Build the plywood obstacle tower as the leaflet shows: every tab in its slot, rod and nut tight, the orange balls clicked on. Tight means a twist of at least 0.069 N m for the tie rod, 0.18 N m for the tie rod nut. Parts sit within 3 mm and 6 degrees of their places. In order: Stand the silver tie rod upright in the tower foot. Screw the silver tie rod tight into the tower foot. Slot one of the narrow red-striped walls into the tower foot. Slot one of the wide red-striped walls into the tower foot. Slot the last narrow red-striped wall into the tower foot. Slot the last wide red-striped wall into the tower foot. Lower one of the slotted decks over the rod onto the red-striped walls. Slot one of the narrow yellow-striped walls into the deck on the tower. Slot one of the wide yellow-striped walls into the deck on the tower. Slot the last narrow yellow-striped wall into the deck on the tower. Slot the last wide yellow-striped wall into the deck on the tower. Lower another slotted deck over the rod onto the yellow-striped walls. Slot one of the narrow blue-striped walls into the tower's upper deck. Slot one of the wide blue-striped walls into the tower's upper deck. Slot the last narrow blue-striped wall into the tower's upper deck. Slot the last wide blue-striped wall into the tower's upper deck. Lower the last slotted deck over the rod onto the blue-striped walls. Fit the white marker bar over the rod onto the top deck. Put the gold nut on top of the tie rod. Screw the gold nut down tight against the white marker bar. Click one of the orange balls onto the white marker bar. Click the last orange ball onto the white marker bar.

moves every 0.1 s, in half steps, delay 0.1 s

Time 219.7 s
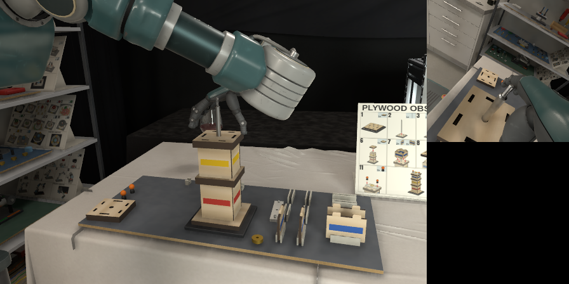C516 R500552472484597481405490530096t515478617i521616618m504617619r487617615l471614595e524515399

R507472539
R502488516
hold
R497498495500500500500
hold
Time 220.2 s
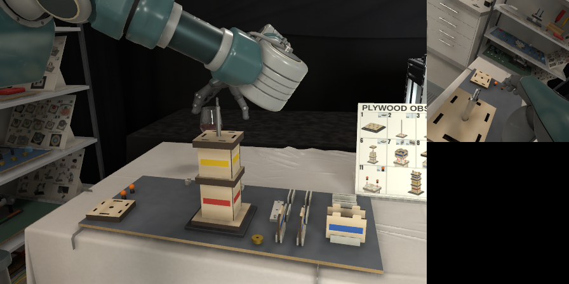C516 R502547479484597481405490530096t515478617i521616618m504617619r487617615l471614595e523515405

Rt500501500i500498501m501499500r500499501
R498498500t500504503i501495504m501497503r500482503l501492505
Rt500508505i502491506m502493505r501440491l503462512
Rt501510505i502490505m502491505r502427463l506432493
Rt500507503i501493503m502492504r502448452l507436462
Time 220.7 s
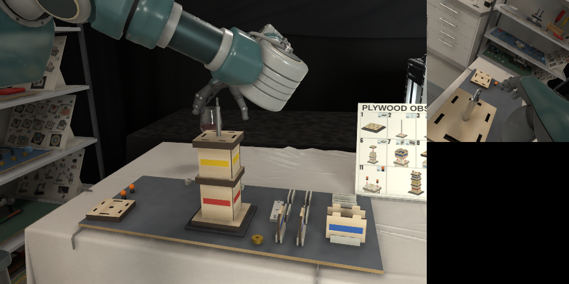C516 R502547479484597481405490530096t515482621i523611622m505613623r488576615l473590606e523515405

Rr502480464l506464454
Rl502493470
Rr501499496
Rr500500495l500501497
hold
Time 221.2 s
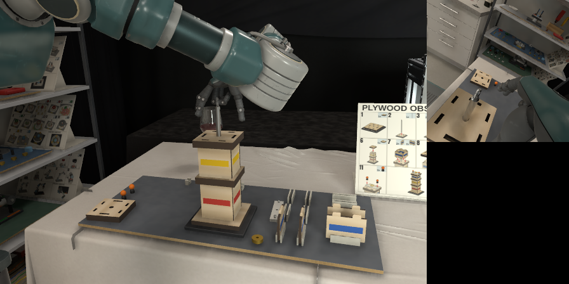C516 R502547479484597481405490530096t515488623i523606624m507606625r490540571l479539561e523515405

Rl500500499
R498482499
R498454499r500500499
R498450499
R497472497
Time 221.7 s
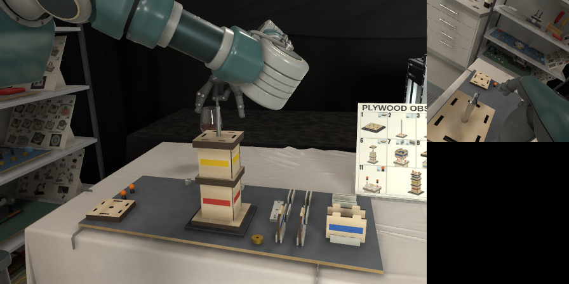C516 R502542479484597481405490530096t515488623i523606624m507606625r490540566l478539560e524513405

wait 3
R496500499
hold
hold
R498500500500502500500
R500502502501506498500
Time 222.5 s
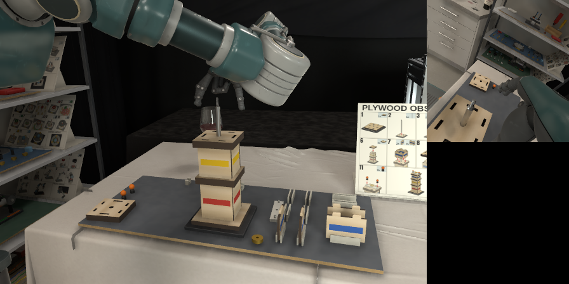C516 R502540479484597481405490530096t515488623i523606624m507606625r490540566l478539560e524512405

R503504503503510495500e496510493
R507504503505516495500e489524488
R513506503506522492500e484534485
R521510501506530492500e483538479
R529512499508536490500e479542474
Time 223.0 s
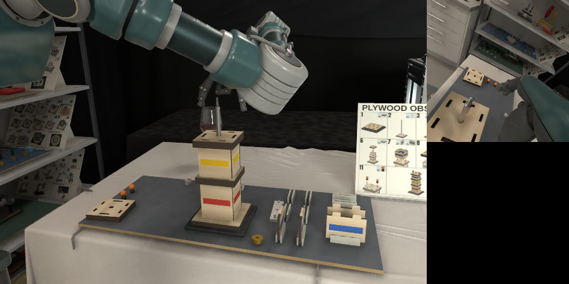C516 R505541480486598486409493541096t515488623i523606624m507606625r490540566l478539560e522517403

R540512495508540490500e478544468
R553512488506546490500e475544465
R561514479506550490500e474542461
R569514469504552489500e471540457
R572514458502552489500e471538455
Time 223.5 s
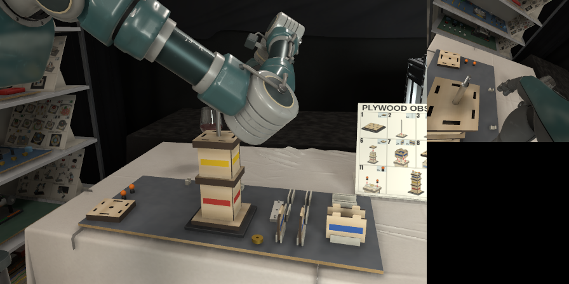C516 R519546477491600497434496575096t515488623i523606624m507606626r490540566l478539560e515530392

R573512452502552491500e473532455
R570510447502548491500e475526456
R561508447500542490500e479520462
R551508453498536492500e482516469
R538504462499526494500e489510478
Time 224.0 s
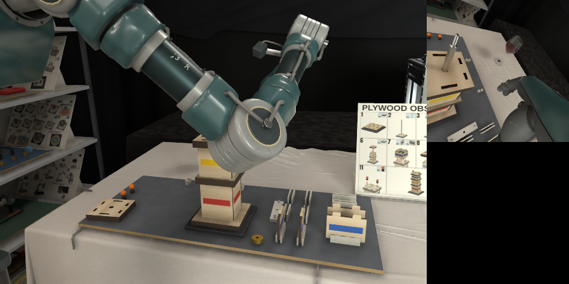C516 R536549466497600501469498595096t515488623i523606624m507606626r490540566l478539560e509536383

R523502474499516496500
R507500488
R499500496500502498500
hold
hold
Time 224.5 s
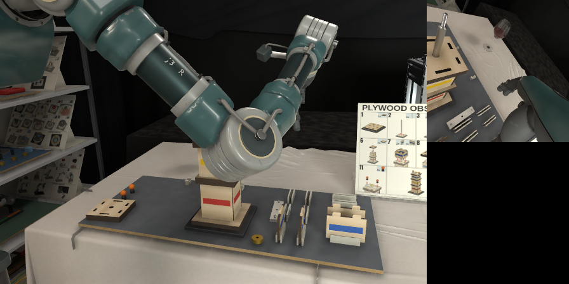C516 R543550460500600500482500598096t515488623i523606624m507606626r490540566l478539560e507538379

hold
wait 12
R490508482506488492500t500509502i500492501m500496500
R484520467511478485500t500515502i500487501m500491500
R480528458514472482500t500516501i500486501m500489500
R480526458516472482500t500512500i500488500m500489500
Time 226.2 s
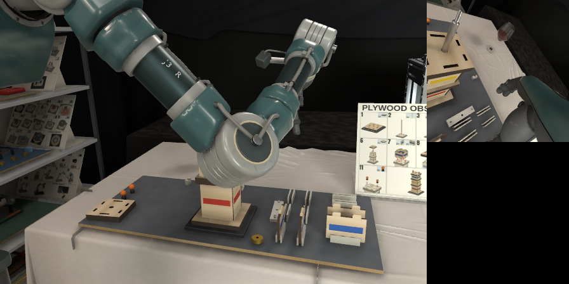C516 R541552457505600504474497597090t515495624i523598625m507602625r490540566l478539560e505539375

R480528459516472482500t500510500i500488500m500488500
R482528459514472482500t500512500i500489500m500488500
R483530461514470482500t500514500i500488500m500488500
R483530463514470482500i500488500m500488500
R484534467515472484500t500509500i500488500m500488500
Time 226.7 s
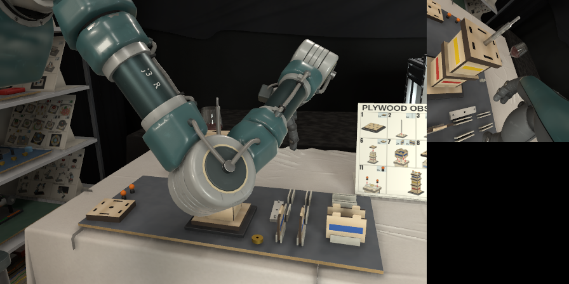C516 R538559447518596521450491586052t515515625i523579626m507584626r490540566l478539560e495543362

R487534470515472484500t500509500i500489500m500488500
R490538476514472482500t500509500i500495500m500488500
R492542481514472482500t500504500i500496500m500494500
R493546487514470482500t500500499m500499500e478510493
R496546491514470482500t501506498i500496499m500497499r500500499l501500499
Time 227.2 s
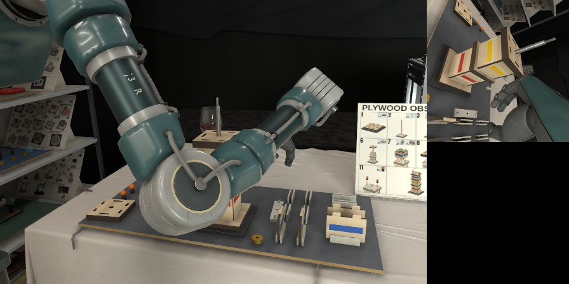C516 R535570440525588541426490567023t515528625i523565626m507566626r490540566l478539560e485546354

R497548495516472482500t500502500i500499500m500498500r500501500l501500500
R497550497516472482500t500504499i500498499m500497499r500500499
R497552497514472482500t501508498i500496499m499495498r500500497l500500498
R499556496514472482500t500499500i500501500m499500500r500500501l500499500
R499572496513474485500t500497501m500501501r500500501l500500501
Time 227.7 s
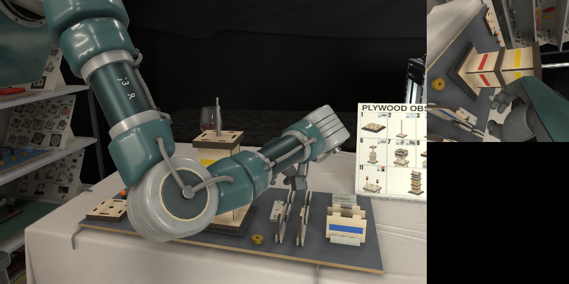C516 R535581440525578557412494547015t515532623i523562625m506563625r490540565l479539559e483547354

R498582499509480488500
R498558500504490493500
R498522499501496496500
hold
hold
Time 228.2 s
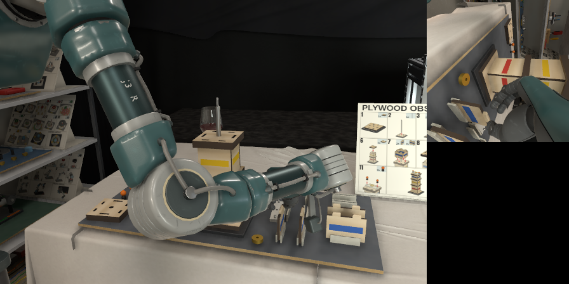C516 R535596440523571567406500533019t515530624i523564625m506564625r490540566l479539560e483549357

R500514500t500502500i500498500m500497500
R500532500500502500500t500504500i500496500m500495500
R500542500m500495500
R500540498t500504500i500496500m500494500
R498524499t500503500i500496500m500495500
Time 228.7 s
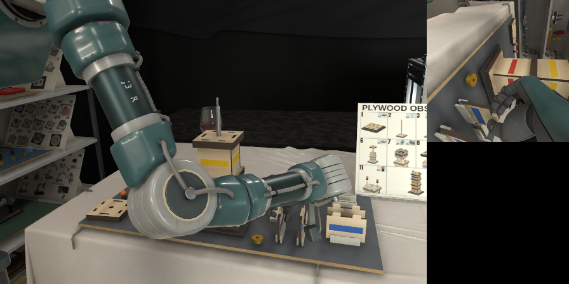C516 R535601440523571566406500533012t515533624i523561625m506560626r490540566l479539560e482549359

R498508499t500503500i500496500m500494499
Rt500503500i500495500m500494499
Rt500504500i500495500m500495500
Rt500499500i500495500m500501500
R498496499t500503499i500499499m500499499
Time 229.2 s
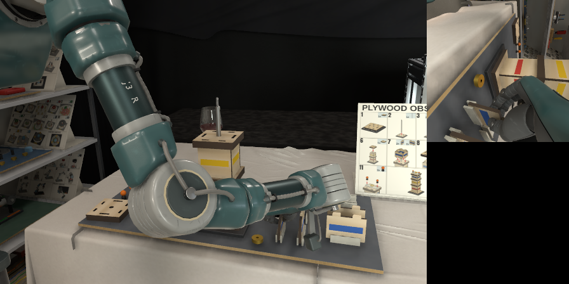C516 R535604439523571566406500534004t515535625i524555626m507553626r490540566l479539560e482550360

R498480500t500507498i499498499m499496498r500500499l500500499
R498460500t501512496i499497498m499494497r500500497l500500497
R498448500t501512496i499495498l501500497
R498450499t501512496m500494497r500500497
R498468499i499494498r500500497l501501497
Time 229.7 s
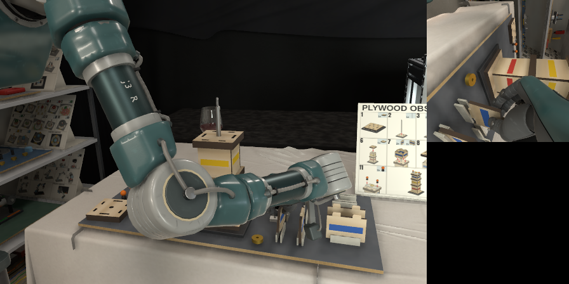C516 R535597440524571566406500534002t515537624i524554625m506553625r490540563l479539557e483548357

hold
Rr500500497
Rr500500497l500500498
R498492500
R498456500r500501497l500500498
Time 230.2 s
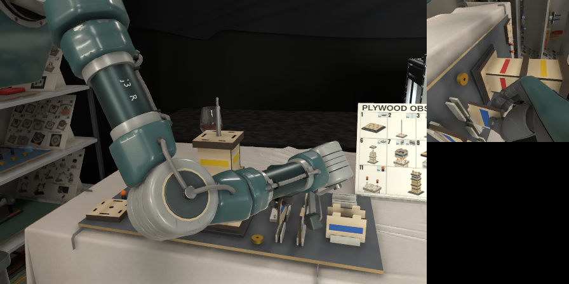C516 R535594439524571566406500534001t515537624i524554625m507553625r490540560l479540554e483548357

R498418500
R498396500
R496394501r499501499l500501499
R498394499e523484493
R496394501
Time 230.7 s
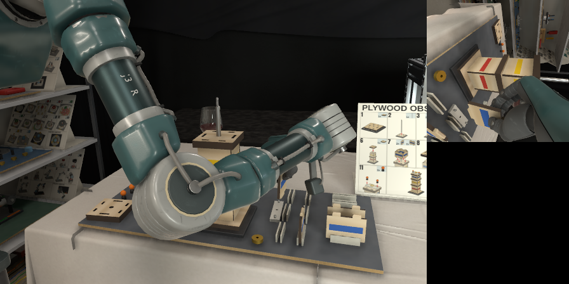C516 R535574440524571566406500534001t515537624i524554625m507553625r490541557l479540552e486545353

R488396509r500502499l500501499
R475404518502498500500
R454420533503496497500
R437440546503496497500
R425456557505496497500
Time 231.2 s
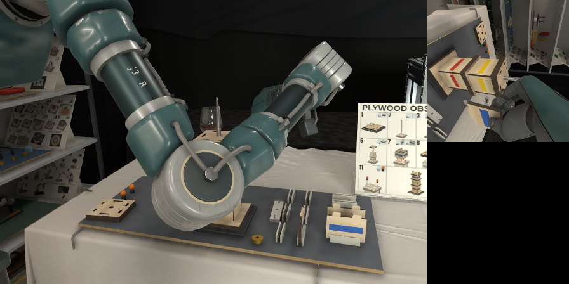C516 R531549443524570567406501533001t515537624i524554625m507553625r490543556l478542551e491542353

R422468560505494497500
R419484558505494497500
R426498552505494497500e484520526
R452502534
hold
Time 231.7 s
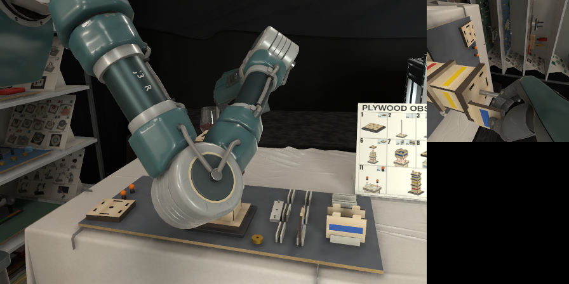C516 R511543458523567570404503529001t515537624i524554625m507553625r490543556l478542551e490545358

hold
hold
hold
R496500499
hold
R496502499
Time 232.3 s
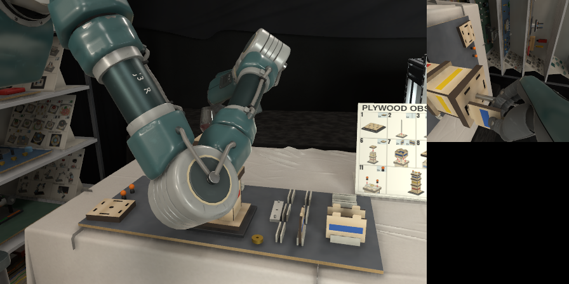C516 R509543460523567571404502528001t515537624i524554625m507553625r490543556l478542551e490546360

R496500499
hold
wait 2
R496502501
R494504501
R494504501
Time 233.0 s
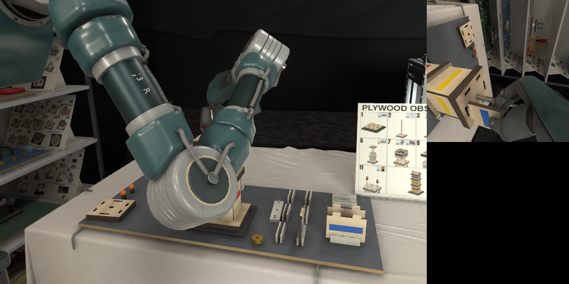C516 R509543460523567571404502528001t515537624i524554625m507553625r490543556l478542551e489546359

R496504499
R498506499
R498510499
R498512499
R498512499
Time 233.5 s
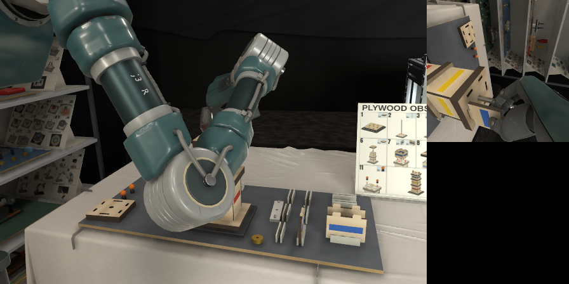C516 R508545460522566571404502528001t515537624i524554625m507553625r490543556l478542551e488546359

R498508500
hold
hold
R498500499t501505499i499497499m500497499
R498498499t501500500i500500501m500499500
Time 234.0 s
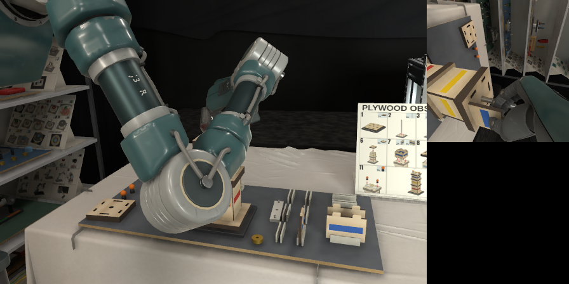C516 R508547460523566571404502528001t515537624i524554625m507553625r490543556l478542551e487547359

R498496499t500499500i500501500m500501500
R498490499t500499500i500502500m500502500
R497470495t500498499i500502499m500503499
R493448489t500498500i500503500m500503500
R493438487t500493500i500508500m500509500r500498504l500498503
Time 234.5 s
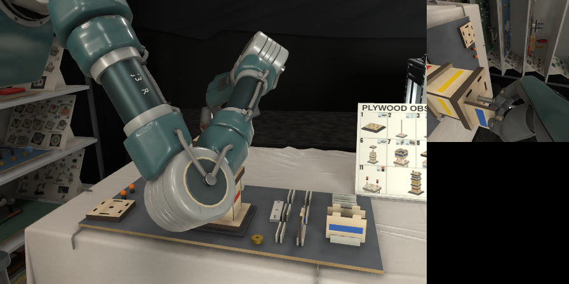C516 R508543459523567571404503528006t515534624i524556625m507556625r490543556l478542551e489546359

R493442487t500495500r500499503l500499503
R494464493t500497500i500506500r500498507l501498506
Rl501500503
Rr500500504l500500503
Rr500500502l500500502
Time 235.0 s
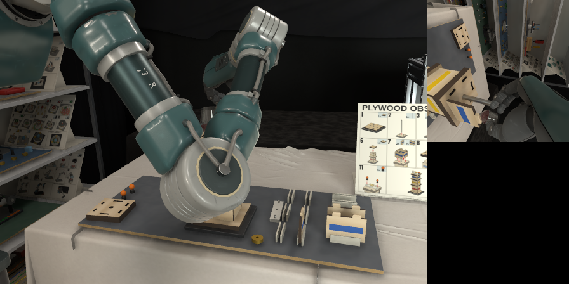C516 R508533457523567571404503528020t515529624i524564625m507564626r490541563l479540556e494543359

Rr500500502
hold
R498498499r500500502l500500501
Rr500499501
hold
Rl501499501
R498498500
hold
R498494499
R498482499e497486503
R498464499e497468503
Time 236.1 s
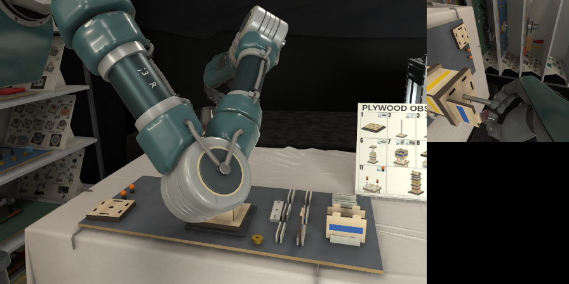C516 R508533457522567571404502528020t515529624i524564625m507564626r490540566l479539560e494543359

R496452501e500454502
R496446501e506452501
R498448499e504454501
R498454499e500456500
R498462499e495458497
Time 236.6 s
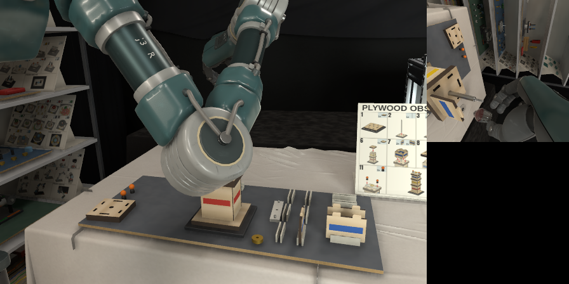C516 R508521457523567571404503528020t515529624i524564625m507564626r490540566l479539560e495532360

R498476500e491468496
hold
hold
hold
R498498499
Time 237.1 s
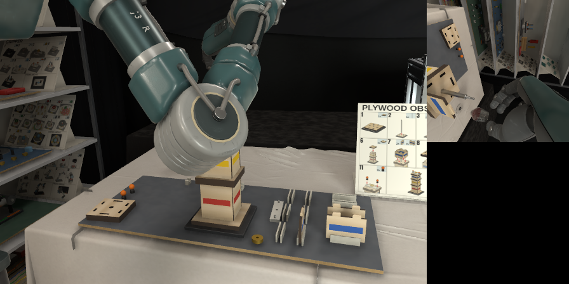C516 R508516457522567571404502528020t515529624i524564625m507564626r490540566l479539560e493526360

hold
R496498499 B497498500
B487491500
B474482500
B461473500
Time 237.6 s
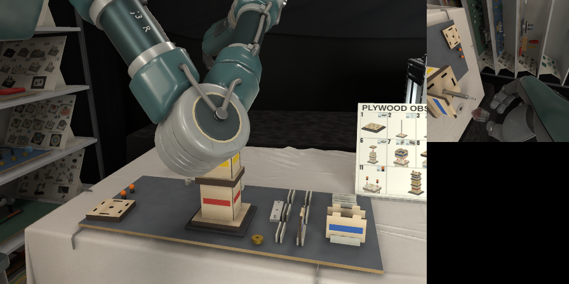C516 R508516455523567571404503528020t515529624i524564625m507564626r490540566l479539560e494526358

B454469500
B452467500
B456470500
B465476500
B478485500
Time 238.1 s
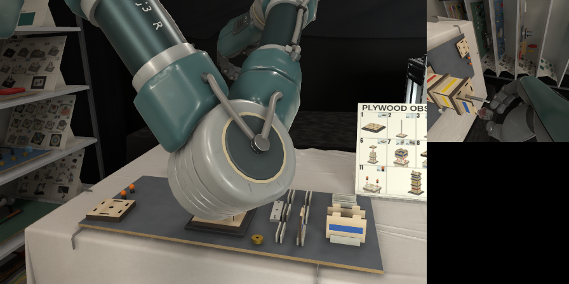C516 R516516426522566571404502528020t515529624i524564625m507564626r490540566l479539560e501526331

hold
hold
hold
hold
hold
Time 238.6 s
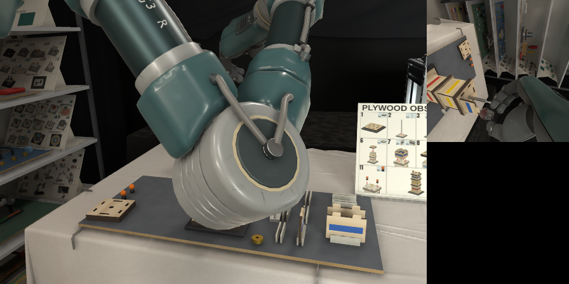C516 R517516424523567571404503528020t515529624i524564625m507564626r490540566l479539560e503526325

hold
hold
hold
hold
hold
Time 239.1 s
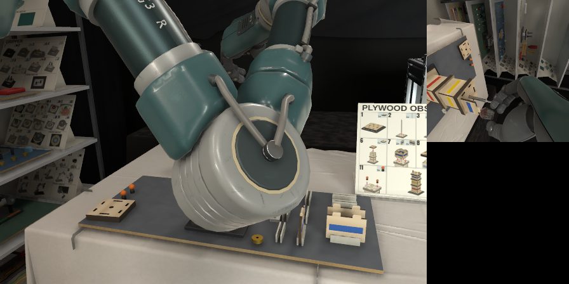C516 R517516423522567571404502528020t515529624i524564625m507564626r490540566l479539560e503526325

R500502500500502500500
R519520504500516500500
R539542509500530502500
R548552513500538502500
R550552513500540500500
R550550513500540500500
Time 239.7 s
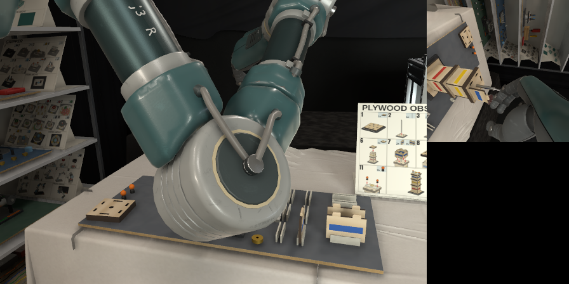C516 R524523424534567566410501544020t515529624i524564625m507564626r490540566l479539560e497529324

R552552512500540502500
R553552514500540502500e462524521
R551552515500540500500e463524527
R551552515500540500500e466522531
R553552514500540500500e467520536
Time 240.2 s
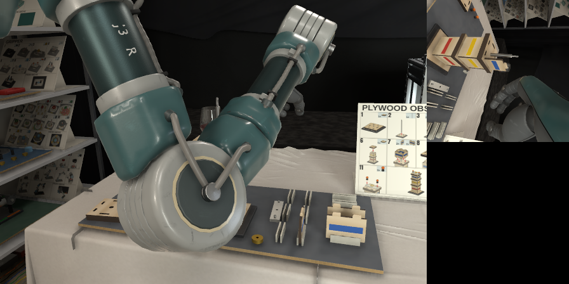C516 R539537427554568550431500573020t515529624i524564625m507564626r490540566l479539560e488535328

R553550514500540500500
R551550517500540502500
R553550516500540502500
R553552516500540500500
R551552515500540500500e486508546
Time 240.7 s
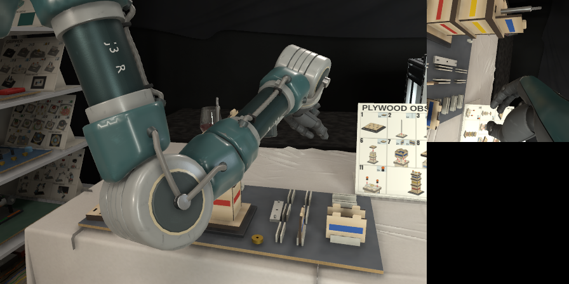C516 R556552431567569526464500593020t515529624i524564625m507564626r490540566l479539560e479540342

R546554514500540500500e498504535
R540558511500540500500e501502531
R533560511500540500500e496502536
R523564509500540502500e489502542
R514568507500540502500e480502546
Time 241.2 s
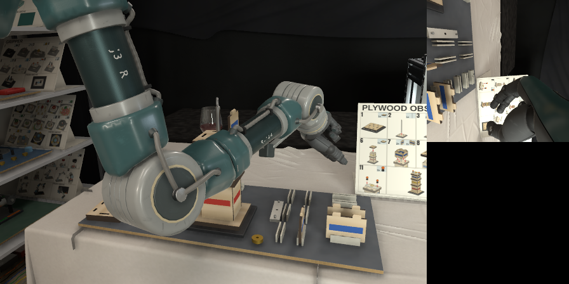C516 R566566433571570503495500600020t515529624i524564625m507564626r490540566l479539560e479541350

R505576505500540500500e473502552
R501582504500538500500e474500555
R499592504500532500500e487498548
R499594502500526500500e501494539
R498564500e505496523
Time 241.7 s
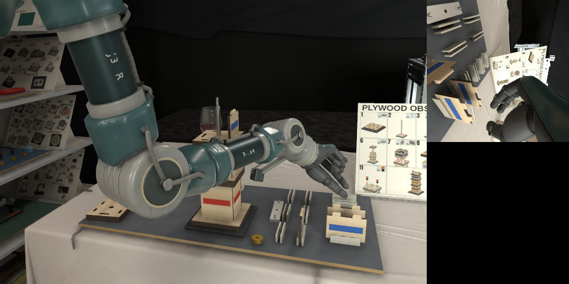C516 R568587434567571480528501596020t515529624i524564625m507564626r490540566l479539560e473541362

R498524500e504498509
Re502498501
hold
R498500499t500502500i500497500m499497500
R498516499t500504500i500495500m499494500e512498497
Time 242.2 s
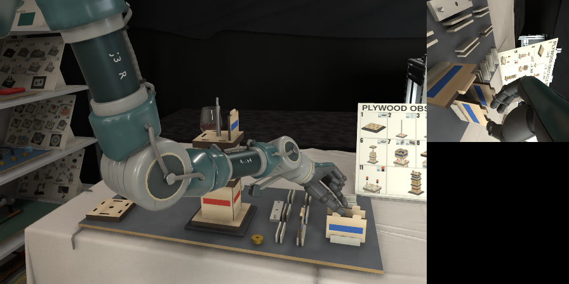C516 R568596434566571476534501594020t515529624i524564625m507564626r490540566l479539560e474540365

R498532499t500504500i500495500e518498498
R500540498t500504500i500494500m500494500e516496507
R498536500t500504500i500494500m500494500e510496516
R498522500i500494500m500494500e505496513
R496508501t499504500i500494499m500494499e503498505
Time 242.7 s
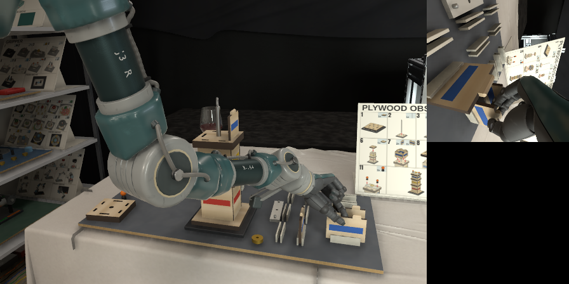C516 R568604434566571475534501594007t516535624i524557626m506556626r490540566l479539560e476540367

Rt500501500i500498499m500499499
Rt501506498i499498499m500498498r500501499l500500499
Rt501511496i499497498m500497497r500500497l500500497
R498494499t501512496i498495498m500495498l501500497
R498478499r500500497
